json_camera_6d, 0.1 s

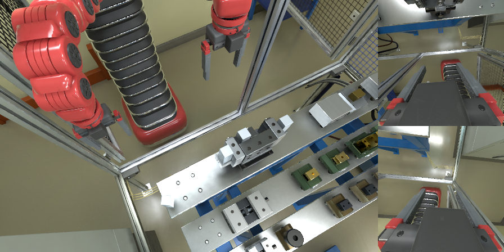R -212 36 595, 5 42 91, -89 43 -15, 80. L 85 -150 555, 5 41 91, -89 43 -14, 80. Camera 804, -5 -42 -91
{"right": {"position": [-0.212, 0.036, 0.595], "rotation": [0.448, 0.803, -0.393, -0.893, 0.427, -0.145], "gripper": 0.080}, "left": {"position": [0.085, -0.150, 0.555], "rotation": [0.448, 0.803, -0.392, -0.893, 0.427, -0.145], "gripper": 0.080}}

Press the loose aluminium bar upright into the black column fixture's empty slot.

{"right": {"position": [-0.212, 0.036, 0.595], "rotation": [0.448, 0.803, -0.393, -0.893, 0.427, -0.145], "gripper": 0.080}, "left": {"position": [0.086, -0.150, 0.555], "rotation": [0.448, 0.803, -0.392, -0.893, 0.427, -0.145], "gripper": 0.080}}
